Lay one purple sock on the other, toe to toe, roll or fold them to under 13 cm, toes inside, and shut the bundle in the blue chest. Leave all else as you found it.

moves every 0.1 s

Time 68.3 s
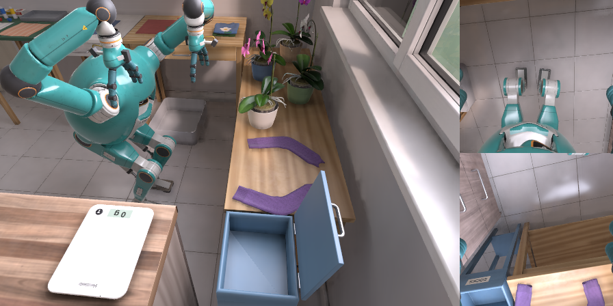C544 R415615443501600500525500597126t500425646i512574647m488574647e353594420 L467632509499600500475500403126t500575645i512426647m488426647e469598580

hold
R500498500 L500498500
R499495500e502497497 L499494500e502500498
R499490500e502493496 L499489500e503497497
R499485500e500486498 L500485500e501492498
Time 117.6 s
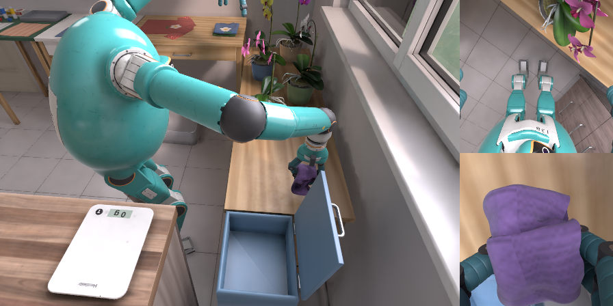C544 R560673395500600500597500477026t500474645i512517647m488516647e504583359 L501574510499600499548500412126t500575645i512426647m488426647e448546552

R478497495500499500500
R456495489500498500500
R447494485500498500500
R448494485501497500500
R454494482
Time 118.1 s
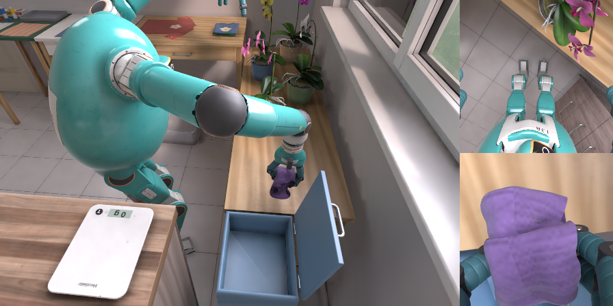C544 R539670390501600500598499480026t500474645i512517647m488516647e492572350 L501574510499600499548500412126t500575645i512426647m488426647e448546552

R460495477500498501500
R468498469500497501500
R476499461500497501500e474478493
R484500454500498501500
R490500451501498501500
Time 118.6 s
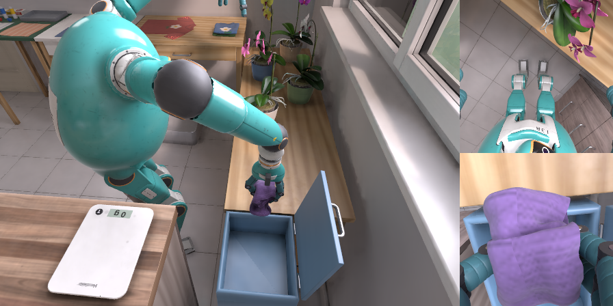C544 R523669372500600500599500485026t500474645i512517647m488516647e478558346 L501574510499600499548500412126t500575645i512426647m488426647e448547552

R491501448501498501500
R491503450500498500500
R493508457500497500500
R494514467
R496523479
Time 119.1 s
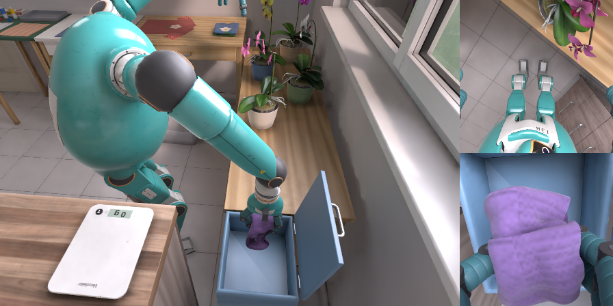C544 R518672348500600500599500488026t500474645i512517647m488516647e473556345 L501574510499600499548500412126t500575645i512426647m488426647e448546552

R498531489499499500500
R499537496
R500539499
R499539500500500500500
R499537501
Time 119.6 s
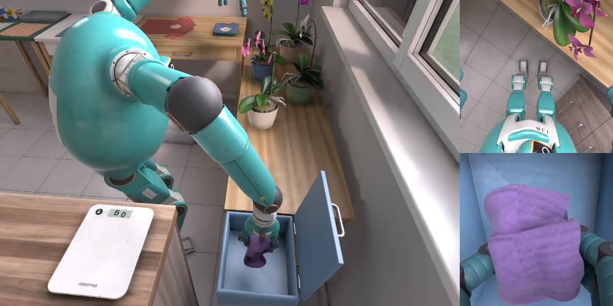C544 R518691344499600500599501490026t500474645i512517647m488516647e484568346 L501574510499600499548500412126t500575645i512426647m488426647e448546552

R499534501
R500529501
R500524500
R500520500
R499518500
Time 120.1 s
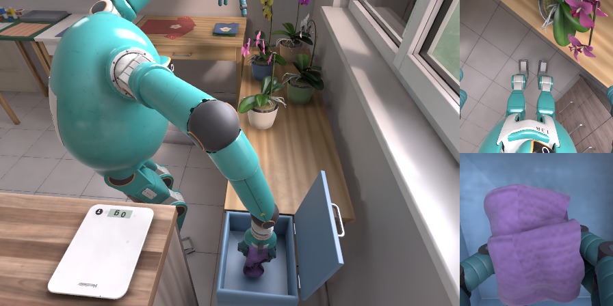C544 R518706344499600499600501490026t500474645i512517647m488516647e490580347 L501574510499600499548500412126t500575645i512426647m488426647e448546552

R500516501e508512504
R500510500e505508503
Re502504501
R500500499
R500500500501500500500
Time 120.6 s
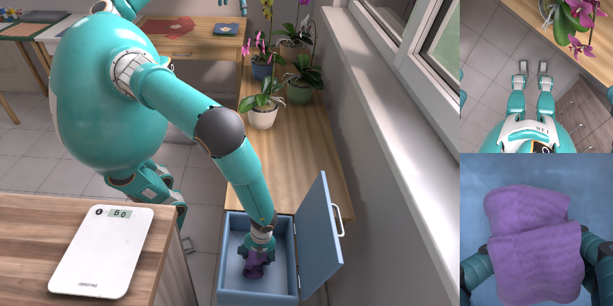C544 R518711344500600499600500490026t500474645i512517647m488516647e493583349 L501574510499600499548500412126t500575645i512426647m488426647e448546552

R500500500
hold
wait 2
Rm500499500
R500501500t500493501i500509501m500510501
Rt500478502i500528502m500528502
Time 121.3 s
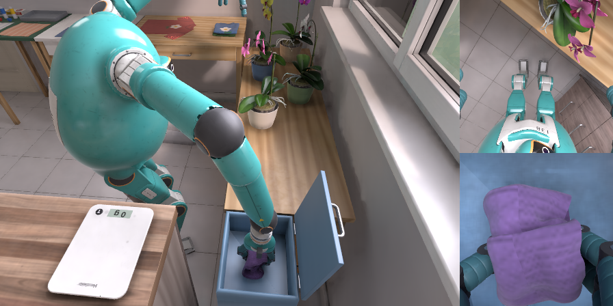C544 R518711344500600500600500490034t500470646i512521648m488521648e492584348 L501574510499600499548500412126t500575645i512426647m488426647e448546552

R500502500t500469500i500537500m500537500
Rt500474499i500534498m500533498
R500501501
R500501501
R500500500
